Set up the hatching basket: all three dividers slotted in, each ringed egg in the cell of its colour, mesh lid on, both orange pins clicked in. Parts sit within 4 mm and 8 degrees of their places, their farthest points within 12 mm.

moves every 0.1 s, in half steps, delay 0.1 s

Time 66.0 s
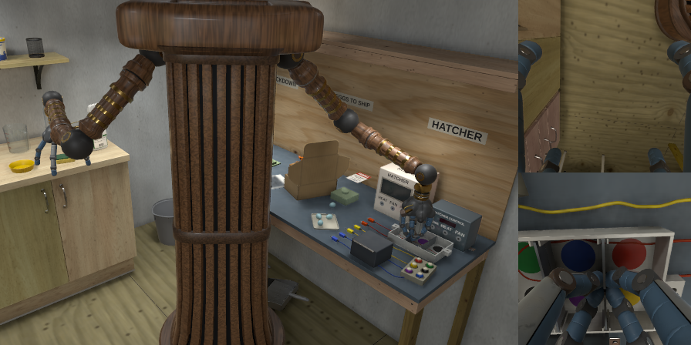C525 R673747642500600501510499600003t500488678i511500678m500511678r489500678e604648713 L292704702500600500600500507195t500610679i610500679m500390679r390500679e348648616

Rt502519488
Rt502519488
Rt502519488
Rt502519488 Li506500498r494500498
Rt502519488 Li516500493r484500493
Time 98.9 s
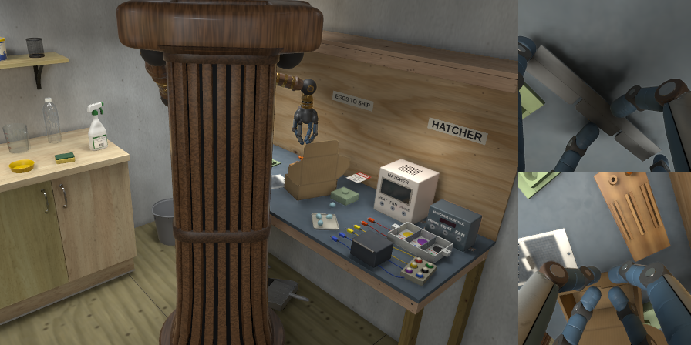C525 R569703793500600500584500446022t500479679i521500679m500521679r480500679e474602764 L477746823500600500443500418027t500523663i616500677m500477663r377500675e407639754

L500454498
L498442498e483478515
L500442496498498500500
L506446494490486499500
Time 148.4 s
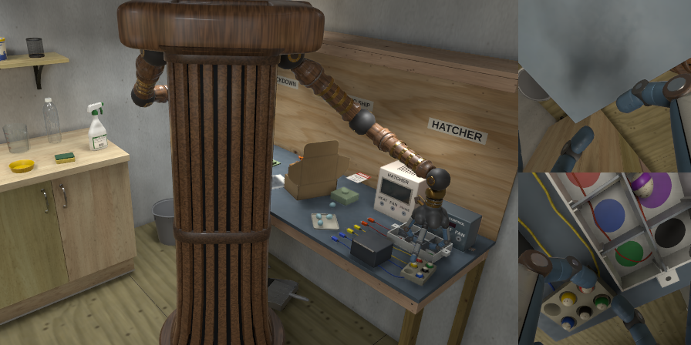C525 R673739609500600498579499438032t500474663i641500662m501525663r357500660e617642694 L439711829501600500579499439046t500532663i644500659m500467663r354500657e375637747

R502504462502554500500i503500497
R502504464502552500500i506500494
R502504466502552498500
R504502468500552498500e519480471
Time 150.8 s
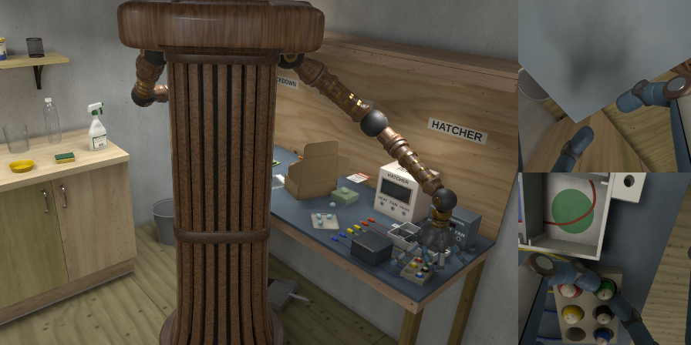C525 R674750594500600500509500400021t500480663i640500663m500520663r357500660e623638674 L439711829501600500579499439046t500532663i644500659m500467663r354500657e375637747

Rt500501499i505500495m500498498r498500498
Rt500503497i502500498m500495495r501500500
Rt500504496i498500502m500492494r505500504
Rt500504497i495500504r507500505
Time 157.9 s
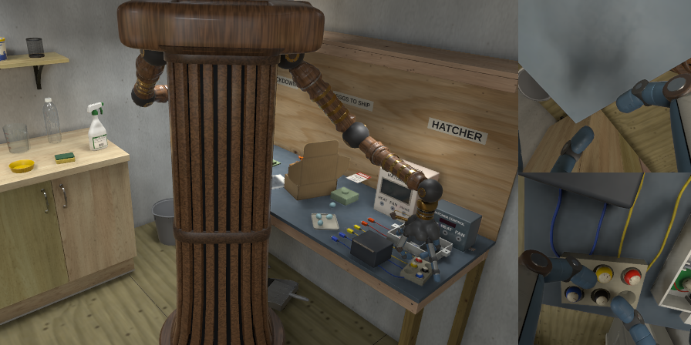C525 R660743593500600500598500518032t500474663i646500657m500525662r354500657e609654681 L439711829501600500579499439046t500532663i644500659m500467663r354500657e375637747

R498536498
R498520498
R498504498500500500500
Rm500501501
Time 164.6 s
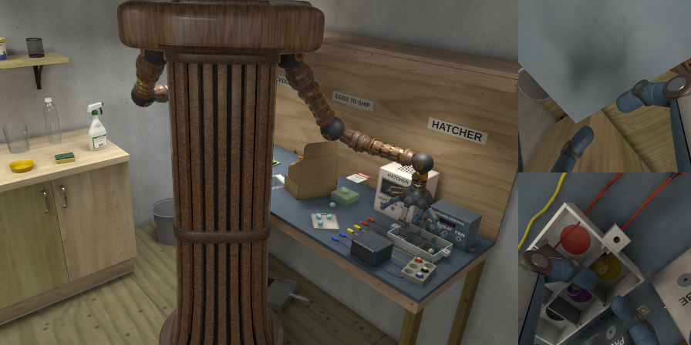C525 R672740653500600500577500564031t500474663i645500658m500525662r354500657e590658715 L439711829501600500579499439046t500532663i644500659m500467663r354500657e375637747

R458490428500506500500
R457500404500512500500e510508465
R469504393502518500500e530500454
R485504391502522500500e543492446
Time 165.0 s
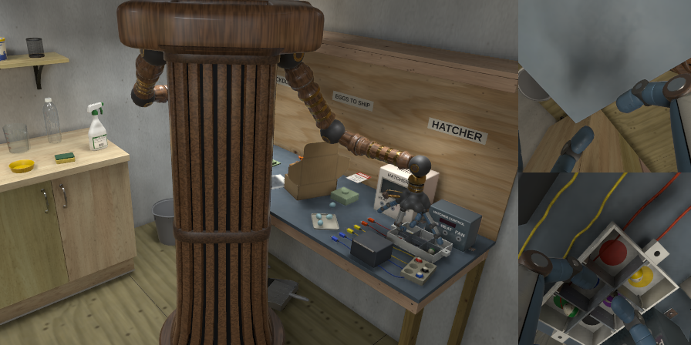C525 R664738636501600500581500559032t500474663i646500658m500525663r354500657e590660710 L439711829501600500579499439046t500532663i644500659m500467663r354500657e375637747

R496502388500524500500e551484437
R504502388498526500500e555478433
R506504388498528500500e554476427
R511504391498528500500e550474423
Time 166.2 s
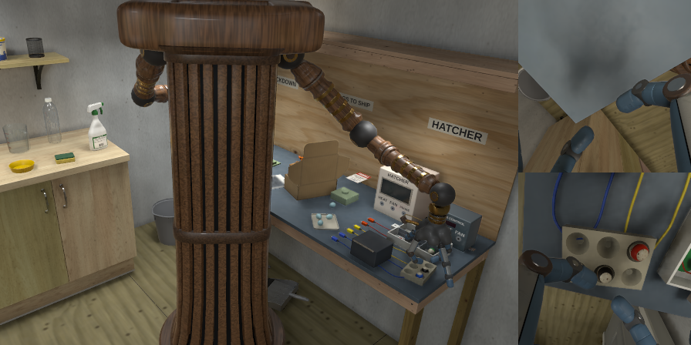C525 R667741586500600500598500521032t500474663i645500658m500525663r354500657e614649672 L439711829501600500579499439046t500532663i644500659m500467663r354500657e375637747

hold
R498500496
hold
R498500498
hold
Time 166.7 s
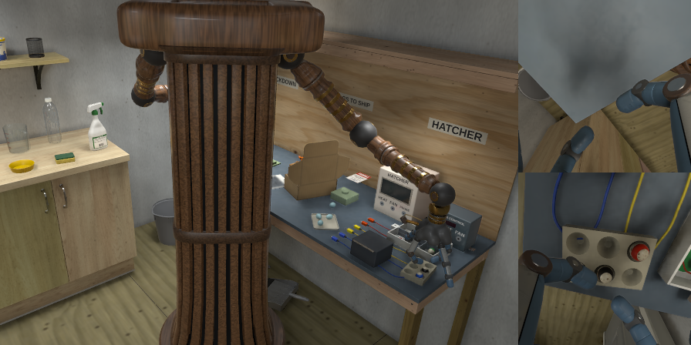C525 R667741586500600500598500521032t500474663i645500658m500525663r354500657e614649672 L439711829501600500579499439046t500532663i644500659m500467663r354500657e375637747

hold
R500520498
R500540498
R498544496
R498536496
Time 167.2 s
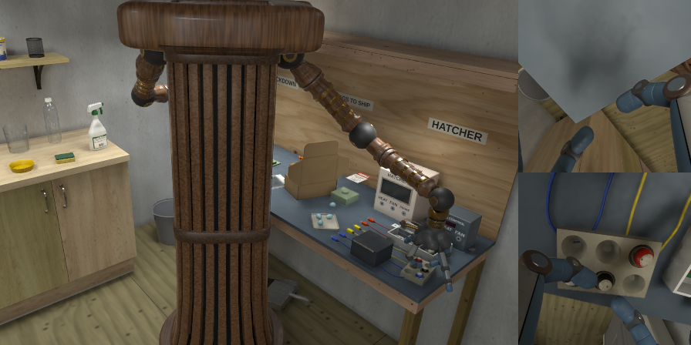C525 R667747586499600500598501521032t500474663i646500658m500525663r354500657e613649670 L439711829501600500579499439046t500532663i644500659m500467663r354500657e375637747

R498520498500500498500
hold
Rm500501501
hold
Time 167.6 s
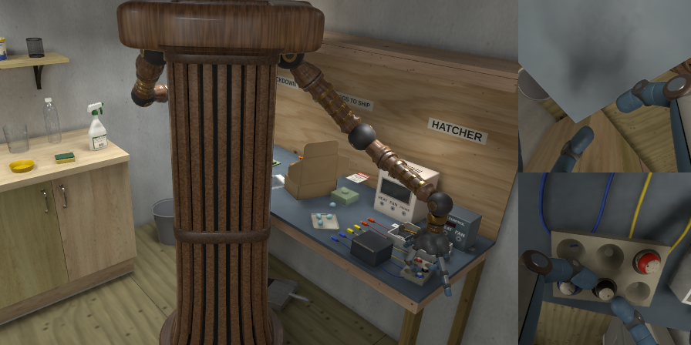C525 R667750586500600500598500521031t500475662i646500658m500525662r354500657e612650669 L439711829501600500579499439046t500532663i644500659m500467663r354500657e375637747

Rt500502501m500498501
Rt500504501m500496501
hold
Rt500504500m500495500
Rt500504500m500495500
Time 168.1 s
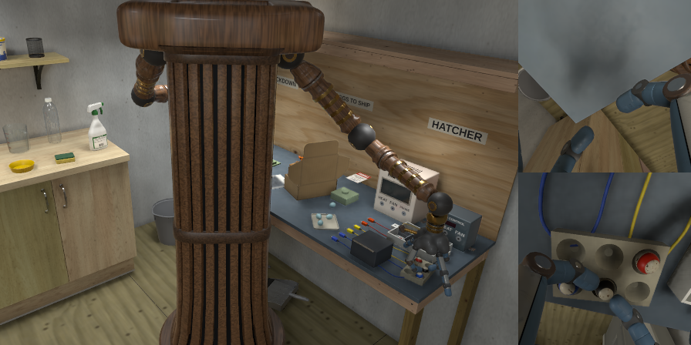C525 R667750586500600500598500521024t500478663i646500658m500522663r354500657e612650669 L439711829501600500579499439046t500532663i644500659m500467663r354500657e375637747

Rt500504500m500495500
Rt500500499m500499500
Rt500501498i497500503m500497497r503500503
Rt500504497i494500505m500494495r506500505
R498502498i492500506r508500506
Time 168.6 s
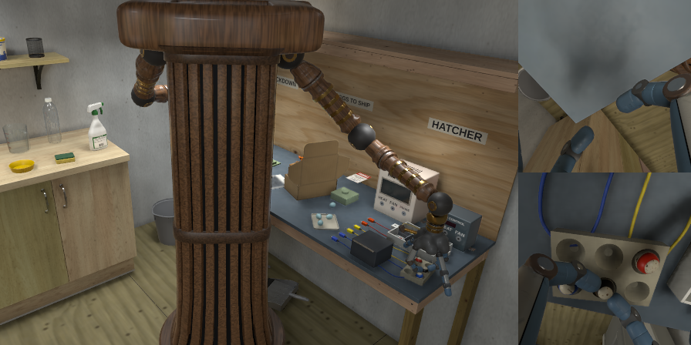C525 R667750586500600500598500521019t500480662i645500658m500519662r355500658e612650669 L439711829501600500579499439046t500532663i644500659m500467663r354500657e375637747

Ri492500506m500493496r508500506
Ri492500506r508500506
Ri492500505r508500505
Ri492500505r508500505
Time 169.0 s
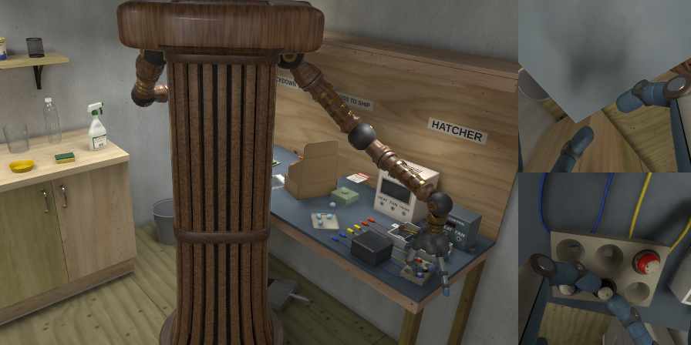C525 R667750586500600500598500521019t500481662i636500666m500519662r364500665e612650669 L439711829501600500579499439046t500532663i644500659m500467663r354500657e375637747

Ri492500505r508500505
R498498498i492500505r507500504
R498480498i492500504r507500504
R500460500t500505497i492500504r507500504e511490517
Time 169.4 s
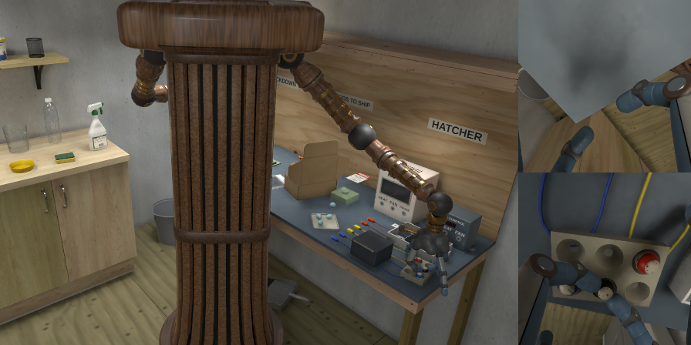C525 R667750586500600500598500521019t500481662i626500672m500519662r374500671e612650669 L439711829501600500579499439046t500532663i644500659m500467663r354500657e375637747

R504446506502494498500i493500504r506500503
R511444513502486498500i495500503r506500503
R522456531502474500500
R532474544502462500500
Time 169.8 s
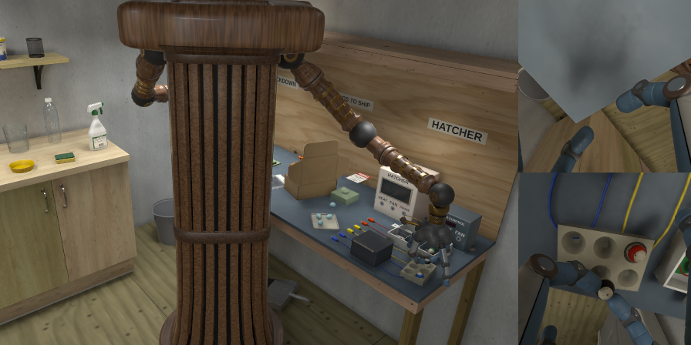C525 R668740588501600501597499526019t500481662i617500676m500519662r382500675e614649673 L439711829501600500579499439046t500532663i644500659m500467663r354500657e375637747

R541490556502452500500
R545496560502448500500e497502526
R545500562502446498500e499500524
R543500560502446498500
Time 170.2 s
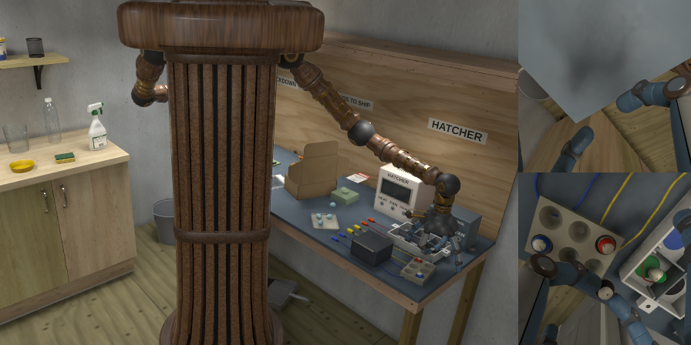C525 R677737600501600502583498556019t500481662i616500677m500519662r384500676e613650679 L439711829501600500579499439046t500532663i644500659m500467663r354500657e375637747

R541500560502448498500
R541502558502448500500
R541502556502446500500
R541500554502448498500
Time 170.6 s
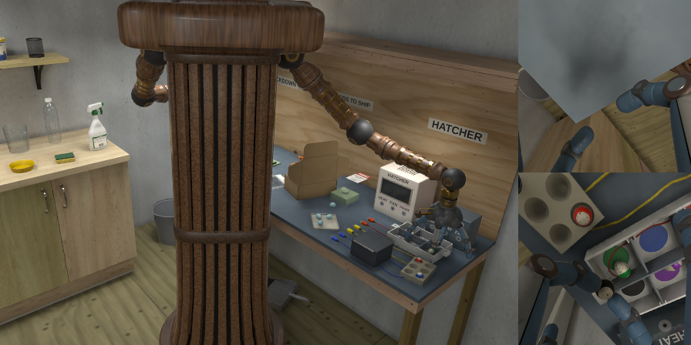C525 R687737613500600503553497585019t500481662i616500677m500519662r384500676e612650682 L439711829501600500579499439046t500532663i644500659m500467663r354500657e375637747

R537500550502454498500e507492512
R530500545502460498500
R517500525502478500500
R504500506500494500500
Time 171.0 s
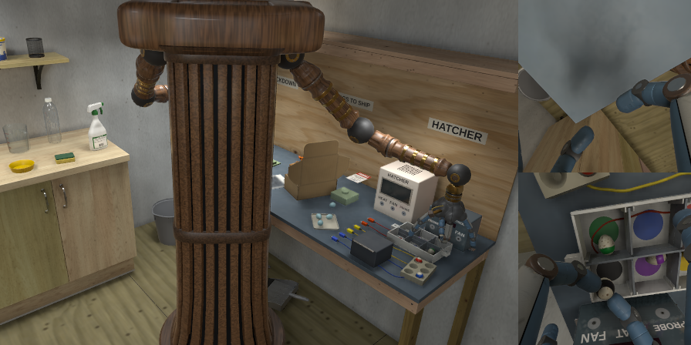C525 R695738625499600504520496598019t500481662i616500677m500519662r384500676e614649683 L439711829501600500579499439046t500532663i644500659m500467663r354500657e375637747

hold
hold
hold
hold
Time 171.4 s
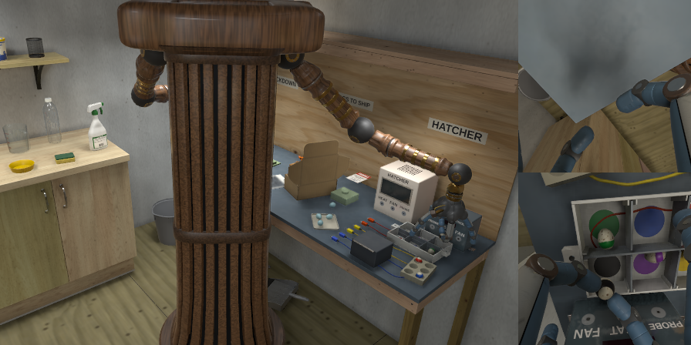C525 R696738626499600504517497598019t500481662i616500677m500519662r384500676e614648683 L439711829501600500579499439046t500532663i644500659m500467663r354500657e375637747

R498516498
R498534498
R496540498
R498530498
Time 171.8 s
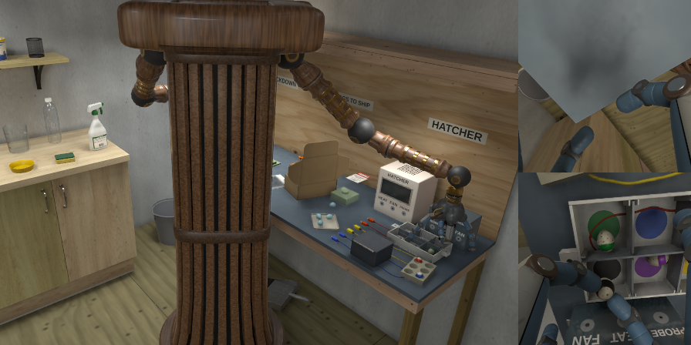C525 R696742626499600504517497598019t500481662i616500677m500519662r384500676e614649682 L439711829501600500579499439046t500532663i644500659m500467663r354500657e375637747

R498516496
R498504498
hold
hold
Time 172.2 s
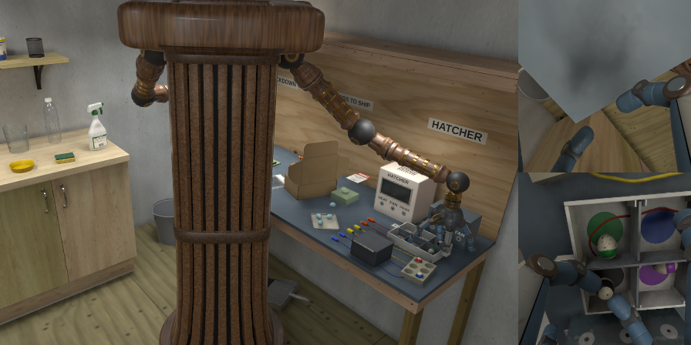C525 R696746626499600504517497598019t500481662i616500677m500519662r384500676e613649680 L439711829501600500579499439046t500532663i644500659m500467663r354500657e375637747

Rt500504498m500494497
Rt500501499m500498499
Rt500499500m500501500
Rt500498500
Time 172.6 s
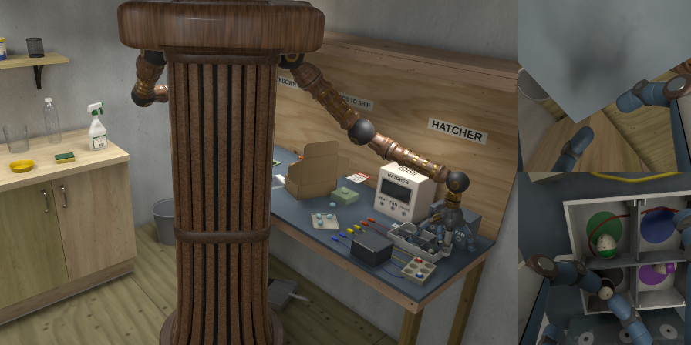C525 R696746626499600504517497598019t500481663i616500677m500519663r384500676e613649680 L439711829501600500579499439046t500532663i644500659m500467663r354500657e375637747

Rt500498500m500502500
hold
hold
Rt500499500
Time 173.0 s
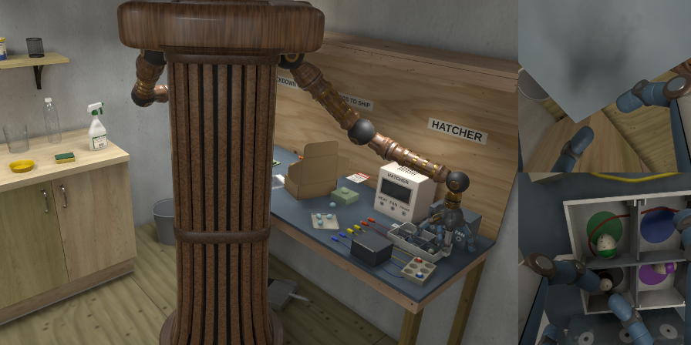C525 R696746626499600504517497598022t500479662i616500677m500521663r384500676e613649680 L439711829501600500579499439046t500532663i644500659m500467663r354500657e375637747

hold
Rt500499500
hold
Rt500499501
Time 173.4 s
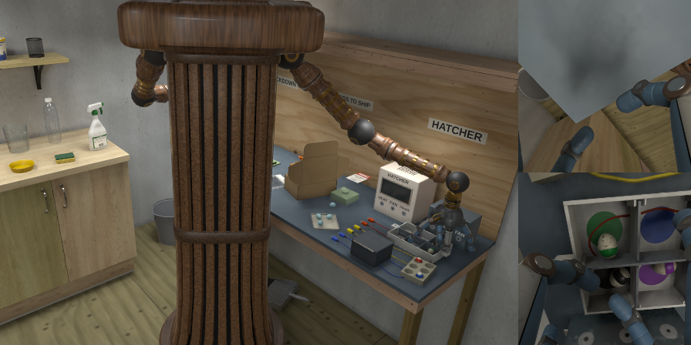C525 R696746626499600504517497598023t500479662i616500677m500521663r384500676e613649680 L439711829501600500579499439046t500532663i644500659m500467663r354500657e375637747

hold
hold
hold
R496472496500498500500t500495501i505500497m500504500r495500498
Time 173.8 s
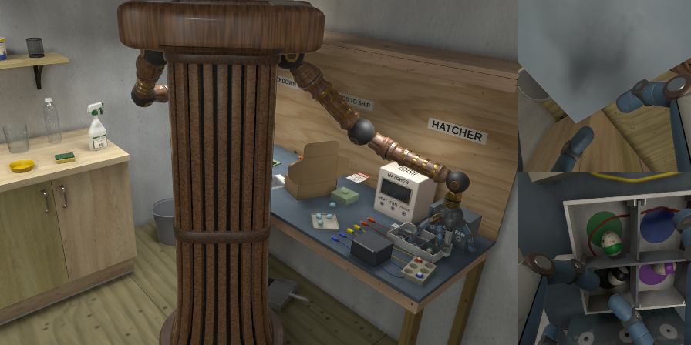C525 R696746626499600504517497598024t500478662i616500677m500521663r384500676e613649680 L439711829501600500579499439046t500532663i644500659m500467663r354500657e375637747

R492450490500496498500t500494501i517500491r483500491
R479450475498490498500t500497500i520500488r480500488
R460468456498482500500i519500488r482500488e488512503
R439484435498474500500i514500490r487500490e480522491
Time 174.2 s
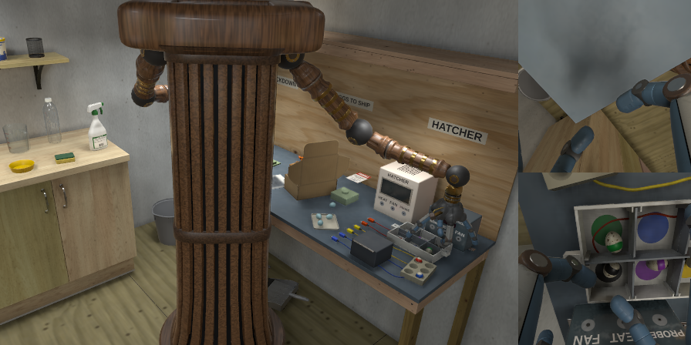C525 R694739624500600502513498599032t500473663i630500670m500525663r370500669e611651683 L439711829501600500579499439046t500532663i644500659m500467663r354500657e375637747

R422498422498470500500t500501500i509500492r491500493
R412508424498474500500i505500496r494500495
R413514436500480500500i503500497
R423518452500486500500
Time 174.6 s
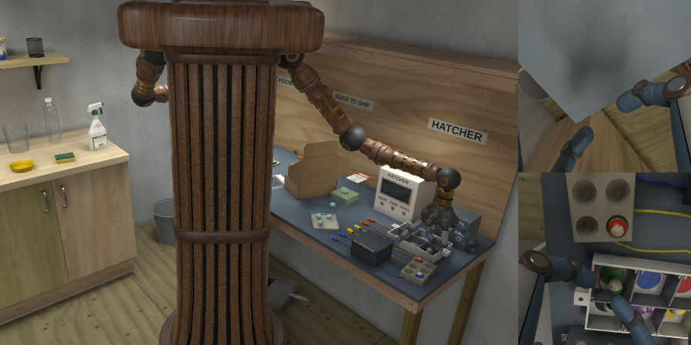C525 R679737609500600501493499600031t500474663i644500659m500525663r356500659e604658680 L439711829501600500579499439046t500532663i644500659m500467663r354500657e375637747

R442518467498492500500r499500499e470522496
R467512482
hold
hold
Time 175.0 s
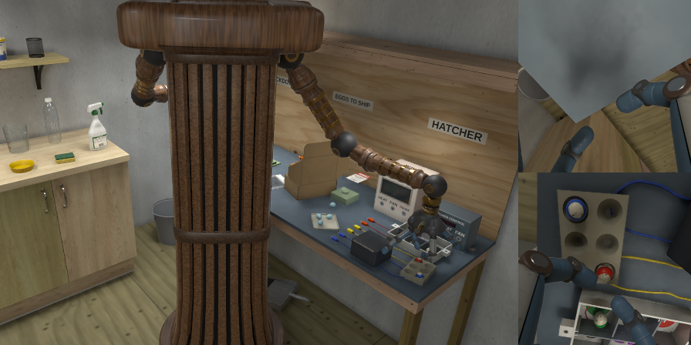C525 R666741601501600500486500599031t500474663i646500658m500525663r355500658e597663678 L439711829501600500579499439046t500532663i644500659m500467663r354500657e375637747

hold
hold
hold
hold
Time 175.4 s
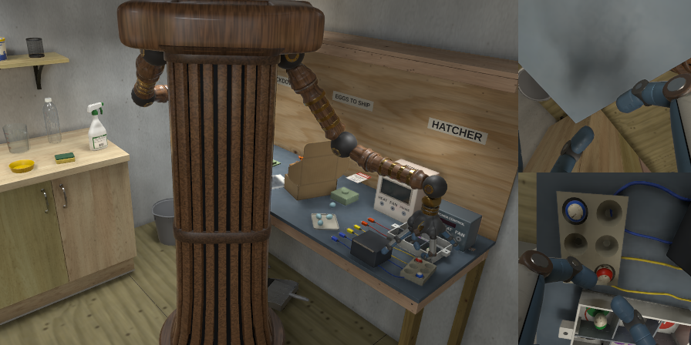C525 R666741601500600500486500599031t500474663i646500658m500525663r354500657e597663678 L439711829501600500579499439046t500532663i644500659m500467663r354500657e375637747

hold
hold
hold
hold
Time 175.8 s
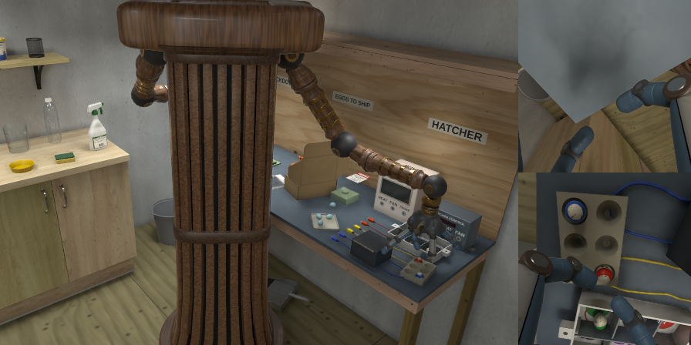C525 R666741601500600500486500599031t500474663i646500658m500525663r354500657e597663678 L439711829501600500579499439046t500532663i644500659m500467663r354500657e375637747

hold
R498518498
R498538498
R498544498
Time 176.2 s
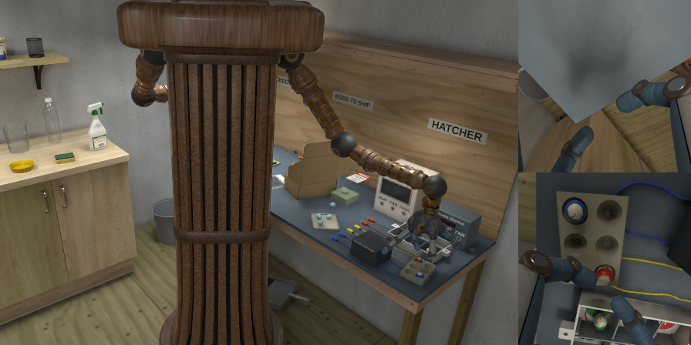C525 R666742601500600500486500599031t500474663i646500658m500525663r354500657e597663678 L439711829501600500579499439046t500532663i644500659m500467663r354500657e375637747

R498536498
R498520500
hold
hold
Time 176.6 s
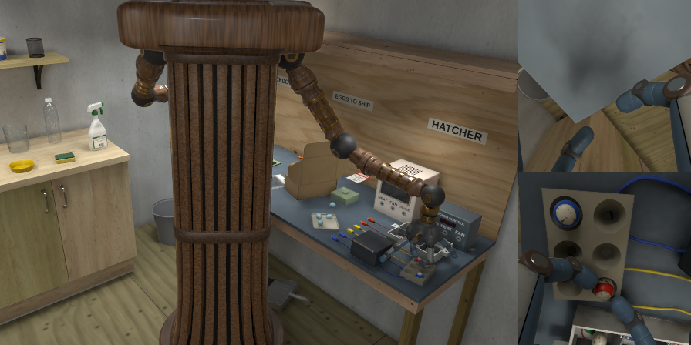C525 R666750601500600500486500599031t500475663i646500658m500525663r354500657e596664676 L439711829501600500579499439046t500532663i644500659m500467663r354500657e375637747

R500502498
Rm500501500
Rt500502501m500498501
Rt500504501m500496501
Rt500504501
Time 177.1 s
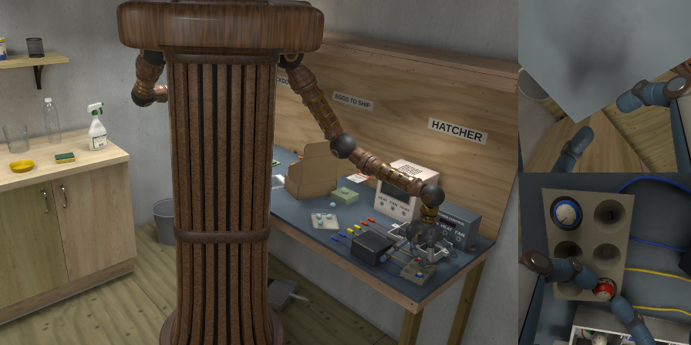C525 R666750601500600500486500599030t500475662i646500658m500525662r354500657e596664676 L439711829501600500579499439046t500532663i644500659m500467663r354500657e375637747

Rt500505500m500495500
Rt500505500m500495500
Rt500504500
Rt500500499i500500501m500499499r500500501
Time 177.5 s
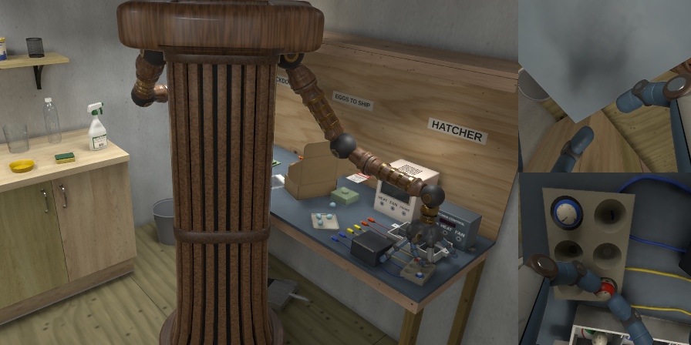C525 R666750601500600500486500599018t500481663i646500658m500519662r354500657e596664676 L439711829501600500579499439046t500532663i644500659m500467663r354500657e375637747

Rt500502497i495500504m500496496r503500503
Rt500504496i493500506m500493494r508500506
Ri490500509m500493496r508500506
Rt500504498i493500505r508500506
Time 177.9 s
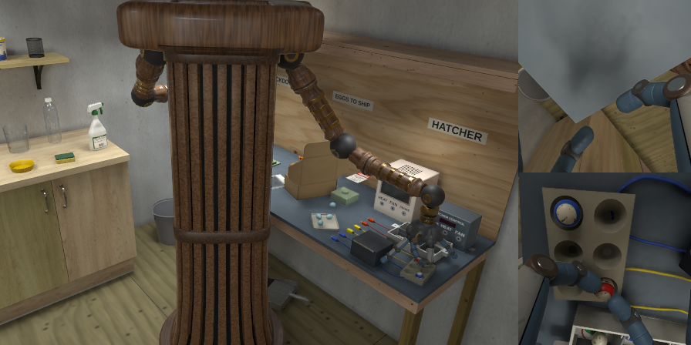C525 R666750601500600500486500599018t500481662i639500664m500519662r358500660e596664676 L439711829501600500579499439046t500532663i644500659m500467663r354500657e375637747

Ri495500504r508500506
Ri494500504r508500505
Ri493500504r508500505
Ri495500503r508500505
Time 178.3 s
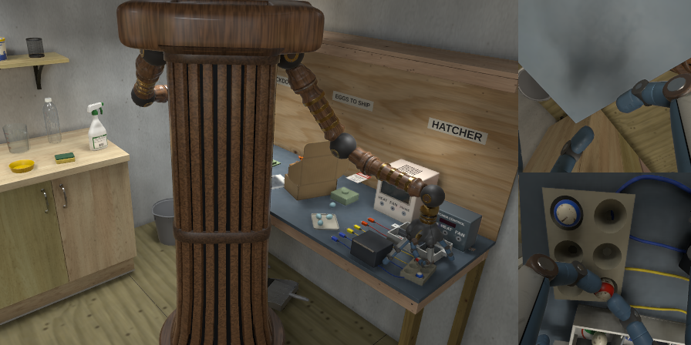C525 R666750601500600500486500599018t500481662i631500669m499519662r368500668e596664676 L439711829501600500579499439046t500532663i644500659m500467663r354500657e375637747

R498496500i495500503r508500505
R498480500i495500503r508500504
R500460500t500505497i496500502m501493496r509500504
R500442504502500498500e505496518
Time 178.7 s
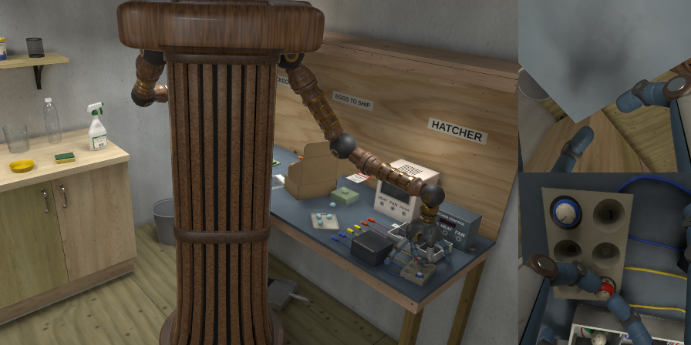C525 R666749601500600500486500599018t500481662i624500674m499519662r378500674e596664676 L439711829501600500579499439046t500532663i644500659m500467663r354500657e375637747

R499432512502502498500i498500501r504500502e503496526
R502434532502506498500i497500501e496500534
R503444552502508498500e488504543
R499458570502510498500e477510551
